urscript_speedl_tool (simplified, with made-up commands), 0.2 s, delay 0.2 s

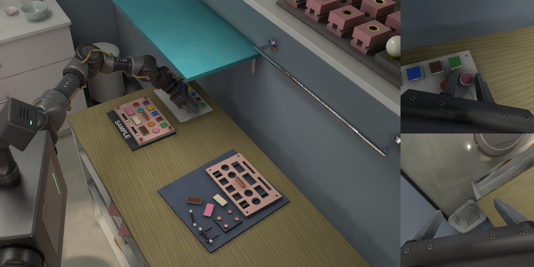R -54 1032 348, 0 100 0, -14 0 99, 110. L -17 1258 1465, 66 76 1, 2 -1 -100, 33. Base. Camera 1289, 0 69 72, 100 0 0

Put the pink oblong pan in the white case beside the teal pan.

right: speedl(in_tool([0.000, 0.000, 0.000, 0.00, 0.00, 0.00]), a=5)
right: rq_move(0)
left: speedl(in_tool([0.025, 0.137, -0.010, -0.06, -0.04, 0.07]), a=5)
left: rq_move(110)
set_base([0.000, 0.000, 0.00])
